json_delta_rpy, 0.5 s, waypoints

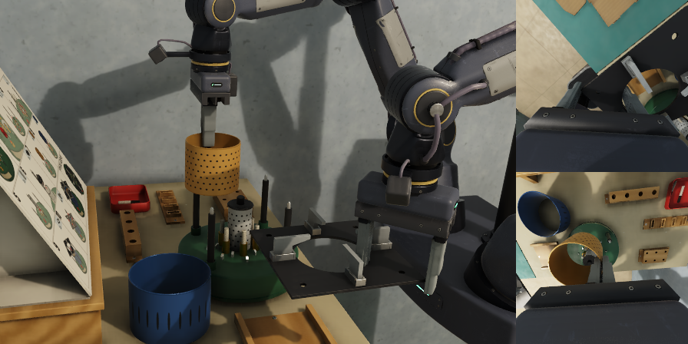R 522 -138 243, 1 0 -100, 0 -100 0, 2. L 357 253 181, -1 0 -100, 72 -69 0, 75. Base. Camera 720 825 546, -27 -90 -35, -96 27 5

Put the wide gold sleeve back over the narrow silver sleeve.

{"right": {"position": {"x": -52.4, "y": -2.0, "z": 1.4}, "rotation": {"roll": 0.1, "pitch": 0.4, "yaw": 0.0}, "grip": 0.00}, "left": {"position": {"x": 0.4, "y": -0.4, "z": 1.3}, "rotation": {"roll": -0.4, "pitch": -0.5, "yaw": 0.0}, "grip": 0.59}}
